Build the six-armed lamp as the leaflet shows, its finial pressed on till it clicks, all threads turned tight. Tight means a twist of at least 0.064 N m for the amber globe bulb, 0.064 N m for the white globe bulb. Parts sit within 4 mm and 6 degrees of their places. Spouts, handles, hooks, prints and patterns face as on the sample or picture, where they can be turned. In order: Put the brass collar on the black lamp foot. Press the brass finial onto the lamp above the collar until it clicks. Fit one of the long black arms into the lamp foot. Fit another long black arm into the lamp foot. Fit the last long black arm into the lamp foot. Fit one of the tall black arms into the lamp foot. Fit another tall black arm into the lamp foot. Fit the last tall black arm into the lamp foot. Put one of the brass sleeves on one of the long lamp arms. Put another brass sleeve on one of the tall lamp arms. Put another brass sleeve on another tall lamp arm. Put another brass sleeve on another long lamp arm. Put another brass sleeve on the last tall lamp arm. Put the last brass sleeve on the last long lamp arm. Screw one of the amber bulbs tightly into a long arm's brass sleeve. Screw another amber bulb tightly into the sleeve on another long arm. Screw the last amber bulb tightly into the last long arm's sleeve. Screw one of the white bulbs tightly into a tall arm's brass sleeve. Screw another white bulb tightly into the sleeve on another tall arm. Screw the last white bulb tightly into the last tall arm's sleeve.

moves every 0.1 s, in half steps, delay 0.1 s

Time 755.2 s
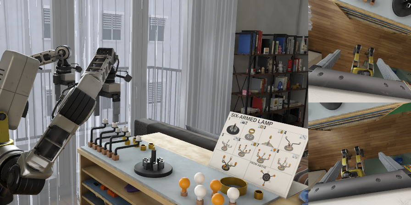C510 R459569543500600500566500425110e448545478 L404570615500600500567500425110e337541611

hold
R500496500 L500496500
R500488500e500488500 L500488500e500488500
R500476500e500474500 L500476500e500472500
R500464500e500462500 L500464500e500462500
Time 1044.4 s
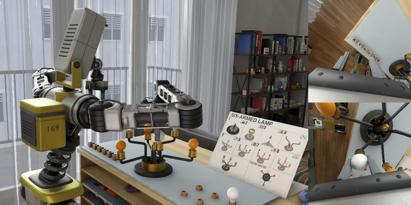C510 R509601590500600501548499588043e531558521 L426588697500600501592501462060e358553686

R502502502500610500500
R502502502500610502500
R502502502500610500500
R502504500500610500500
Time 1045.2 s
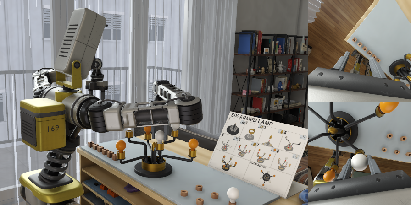C510 R509601590500600501583501444044e530555521 L426588697500600501592500462060e358553686

R500502500498610500500e500492500
R500502498498610500500
R500502500500610500500
R500502498500610500500e496486497
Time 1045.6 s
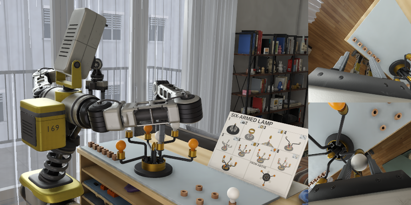C510 R509602590500600501514501401044e530554521 L426588698500600501592501462060e358553686

R502502500500608502500
R500500500500608502500
R500500500498602500500
R500500500498564500500
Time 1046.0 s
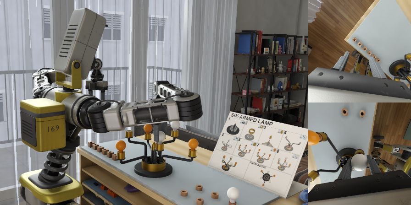C510 R509602590500600500429500429043e530552521 L426588698500600500592500462060e358554686

R500500500500522500500
hold
hold
R500500500500500500510
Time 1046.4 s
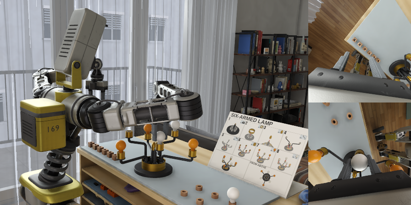C510 R509602590500600500417500444043e529552521 L426588698500600501592500462060e358554686

hold
hold
hold
R500500500500474500500
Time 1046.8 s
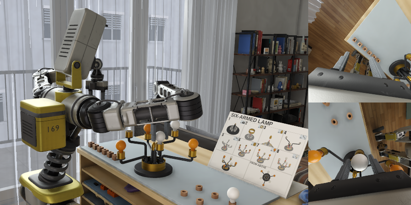C510 R509602590500600500417500444053e529552521 L426588698500600501592501462060e358554686

R500500500500430498500
R500500500502402498500e500504500
R500500502500392500500
R502500502500390500500
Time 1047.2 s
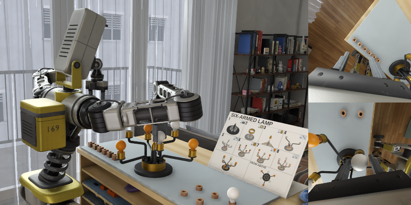C510 R509602590500600501459501409053e530553521 L426588698500600501592500462060e358553686

R502500500500392500500
R500500500500392500500e500500498
R500500500500390500500
R500500502500390500500
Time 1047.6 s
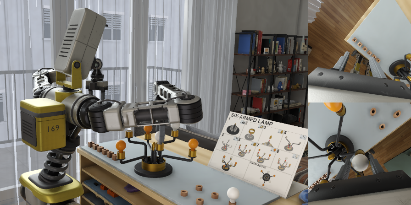C510 R509602590500600501540500408053e530554521 L426588697500600501592501462060e358553686

R500500500500392500500
R500500500500392498500
R498500500502390498500e500506498
R498500500502390500500
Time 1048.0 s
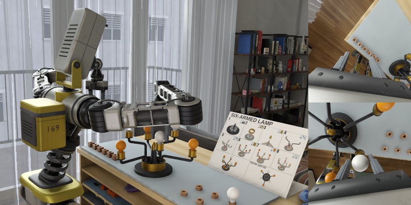C510 R509602590500600501591500457053e530556521 L426588698500600501592501462060e358553686

R500500500500392500500
R500500500500392498500e499502504
R500500502500390498500
R500500500500390500500
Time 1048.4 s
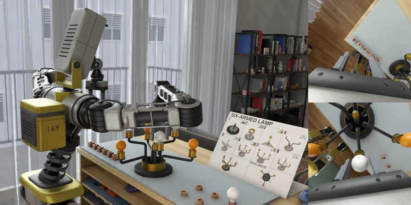C510 R509602590500600501592500538053e530557521 L426588698500600500592501462060e358554686

R500500500500390500500
R500500498500392498500e500502500
R500500500500392498500
R500500500500390500500
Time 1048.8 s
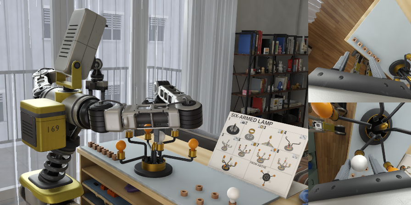C510 R509602590500600501524499597053e531559522 L426588698500600500592501462060e358554686

R500500500500390500500
R500500498500392500500e500502500
R498500498500392500500 Le498496500
R500500500502416500500
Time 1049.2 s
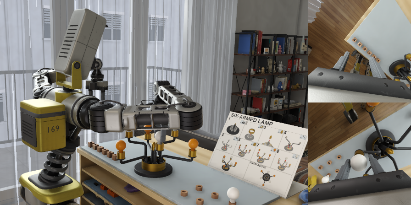C510 R509602590499600500453499588053e531560522 L426588698500600501592501462060e358554686

R500500500502458500500
hold
R500500500
R500500500500502500489
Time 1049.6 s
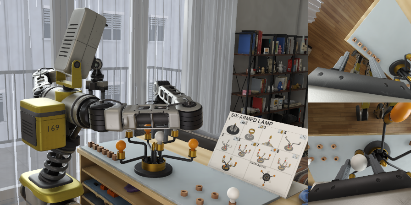C510 R509602590499600501423499564053e531560522 L426588698500600501592501462060e358553686

hold
hold
R500500500500500500497
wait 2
R500500500500508500500
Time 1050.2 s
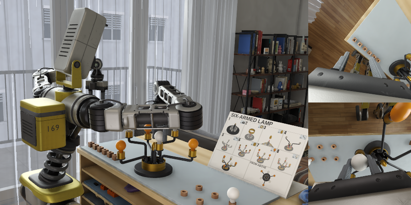C510 R509602590499600501423499564043e531560522 L426588698500600501592501462060e358553686

R500500500500546500500
R500500502498586500500
R500500502498606500500
R500502500500610500500
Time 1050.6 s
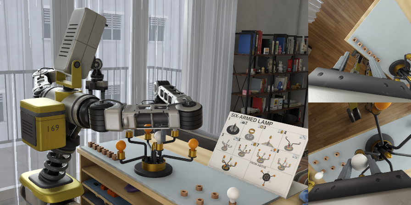C510 R509602590499600500458499591043e531560522 L426588697500600501592501462060e358553686

R500502500500608500500
R500502500498608500500e500492500
R502502502498610502500
R500502502500610502500
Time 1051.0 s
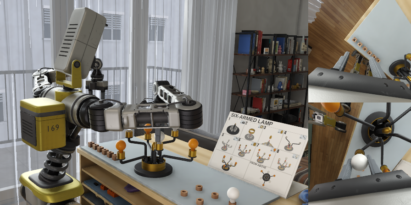C510 R509602590500600501539499592043e531559522 L426588697500600501592501462060e358553686

R500502500500608500500e498492498
R502502502500608500500
R502502502500610500500
R502502502500602500500
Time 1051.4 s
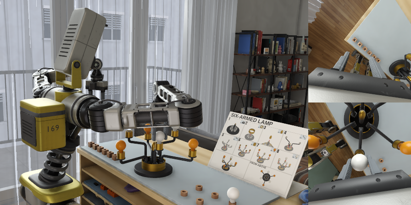C510 R509602590499600501594500534044e531557521 L426588697500600501592500462060e358553686

R504502501500564500500e498492498
R504502501500524500500
hold
hold
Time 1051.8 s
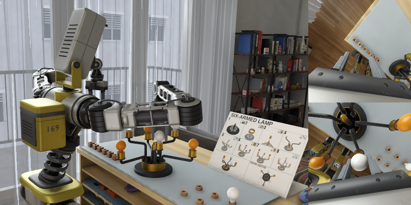C510 R509602590499600501600501497044e530556521 L426588697500600501592500462060e358553686

R502500502500502500510
hold
hold
hold
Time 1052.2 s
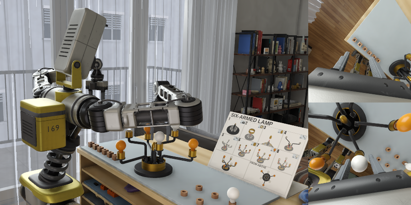C510 R509602590499600501600501496054e530556521 L426588698500600501592501462060e358553686

hold
hold
R500484500
R500462500
R502436498
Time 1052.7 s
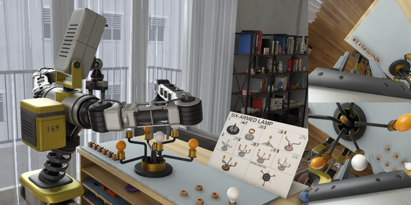C510 R509600590499600501600501496054e530556521 L426588698500600501592501462060e358553686

R507422493500496500500
R523442481500486500500
R541478470500478500500
R557514458500470500500
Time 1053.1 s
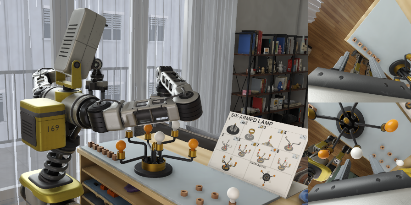C510 R514586586499600501600500505054e529552518 L426588698500600500592500462060e358553686

R564536451500466500506
R566544450500464498500
R566546450500462498500
R566546450498462500500
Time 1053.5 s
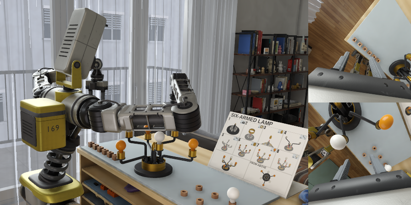C510 R529595575499600502595500532060e526559505 L426588698500600500592500462060e358553686

R568546450498464500500
R568546450500464498500
R567544448500462498500
R566544450500462500500
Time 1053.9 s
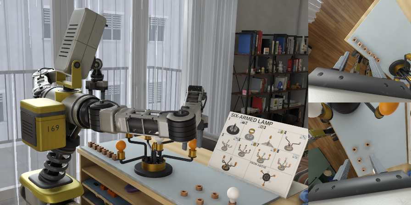C510 R542604565499600501584500554060e523563498 L426588698500600500592500462060e358553686

R566544450500462500500
R566544450500462498500
R566544450500464498500e492500489 Le502500500
R566544450500464498500
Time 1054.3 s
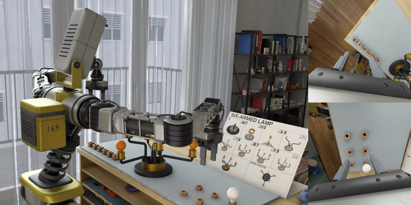C510 R557614554499600501566500575060e520565493 L426588698500600500592500462060e358553686

R568544452500462498500
R566546452498462500500
R562542453500464498500
R548532463500472498500
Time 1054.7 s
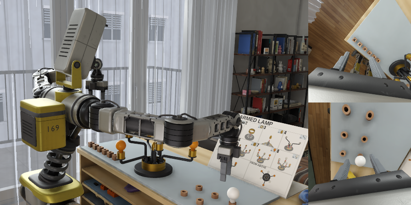C510 R572624543499600500542500591060e520566493 L426588698500600501592500462060e358553686

R532520475500482498500
R516510490
R504502499498498500500
hold
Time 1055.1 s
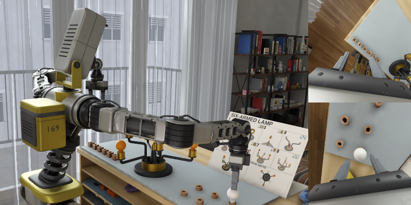C510 R578628538500600501532500595060e521567494 L426588698500600501592501462060e358553686

R500500500500500500500
R500500500
R500502500
R497512504
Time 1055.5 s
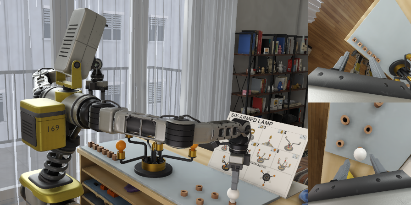C510 R578628538499600500532500595060e521567495 L426588698500600501592501462060e358553686

R495526505
R497542504
R498550502
R498540500500500498500
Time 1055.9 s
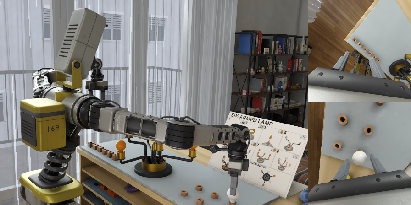C510 R577636539499600500532500595060e521569495 L426588698500600501592501462060e358553686

R500526500
R500512500
hold
hold
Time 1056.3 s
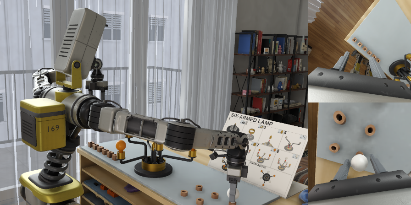C510 R577640539500600500532500595060e521570496 L426588698500600501592501462060e358553686

R500500498500500500482
hold
R500500500
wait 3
R500486500500500500496
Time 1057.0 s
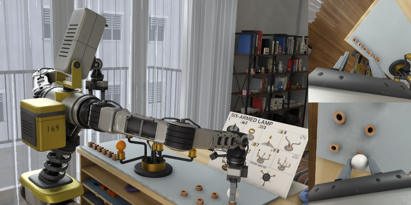C510 R577640539500600500532500595044e521570496 L426588698500600501592501462060e358553686

R500466500
R500444500500500500505
R500424500
R500406502
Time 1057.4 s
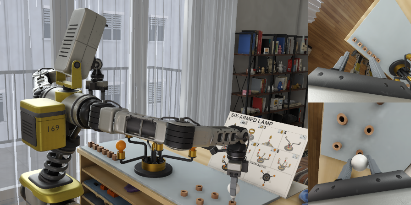C510 R577633539500600500532500595043e521568495 L426588698500600501592501462060e358553686

R495396505500496502500e500476500 Le502500500
R481398517500490502500
R467408531500482500500
R448428547500474500500
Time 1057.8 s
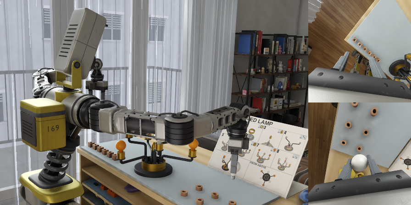C510 R574609542500600500526500596043e521563494 L426588698500600501592501462060e358553686

R434448559500468502500
R429466564500464502500
R429476566500462502500
R429480566500464500500
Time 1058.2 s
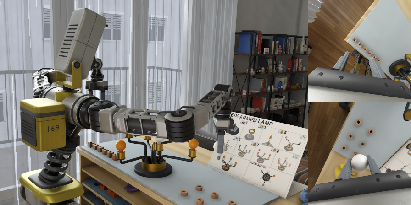C510 R560598555500600500501500600043e522562497 L426588698500600501592501462060e358553686

R427480566500464500500e514486528
R427480566500464502500e515482533
R429478566502462502500e516482539
R429480566502462502500
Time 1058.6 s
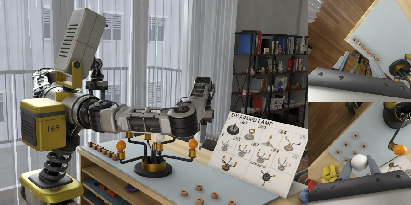C510 R544593569500600499474501596043e525558504 L426588698500600501592501462060e358554686

R427480566500464500500
R427478566500464500500
R429478566500464500500
R429478566500464502500
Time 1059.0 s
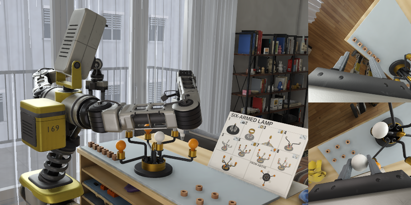C510 R530589582500600499450501587043e529556513 L426588698500600501592501462060e358554686

R427480566500462502500e506464568
R427478564500462500500e499456569
R427478564502464500500e495462574
R429480566502464500500
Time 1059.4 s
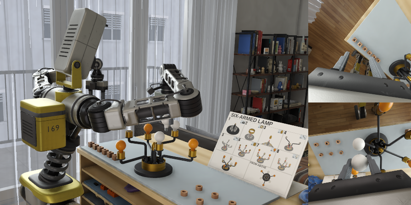C510 R512584598500600499425501566043e530547534 L426588698500600501592501462060e358554686

R429480566500464500500
R429478566500464500500e481474586
R429478566500464500500e470458578
R427480564500464500500e464462575
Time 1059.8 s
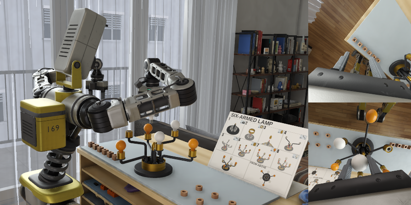C510 R496579613501600499410501543043e525540553 L426588698500600501592501462060e358553686

R429482564502462500500e462476577
R431496564502464502500e462492577
R434516561500468500500e463502571
R451550545500474500500e475520557
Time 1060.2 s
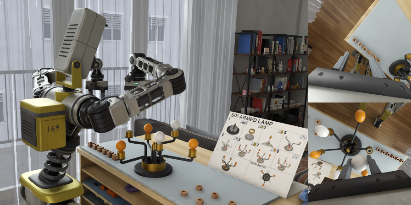C510 R482577625501600499402501520043e519537566 L426588698500600501592501462060e358553686

R469574530502482500500e493534535
R486570514e503534517
R495550503e505524507
R500524500500500500500
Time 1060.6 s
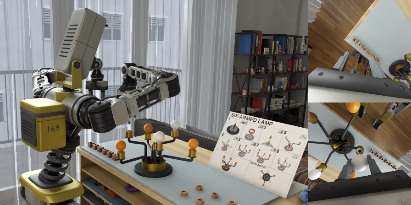C510 R474591633501600500400501505043e516544575 L426588698500600501592501462060e358553686

R500506498
hold
hold
R502512500500500500508
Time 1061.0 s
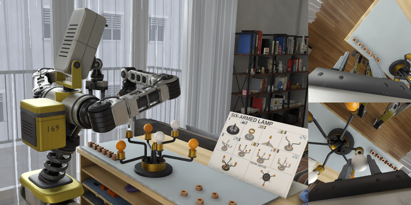C510 R474593633501600499400501505043e516544575 L426588698500600501592501462060e358554686

R502524500
R502526500
R502520500
R500518500500502500500
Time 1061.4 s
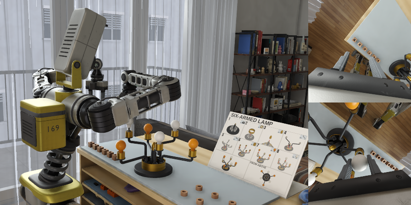C510 R474597633501600499400501505043e517547575 L426588698500600500592501462060e358554686

R500516500
R500510500
hold
hold
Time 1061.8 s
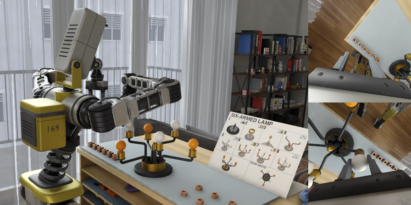C510 R474600633501600499400501506044e517548575 L426588698500600501592500462060e358554686

R500502500500544500500e498490498
R500502500502590500500
R500502498502606500500
R500502500502606500500e497480495
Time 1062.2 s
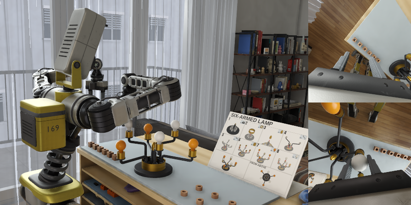C510 R474600633501600500412501548044e517546575 L426588698500600500592500462060e358554686

R502502500500608500500
R502502500500608500500
R502502500500606498500e492478497
R502502500500606498500
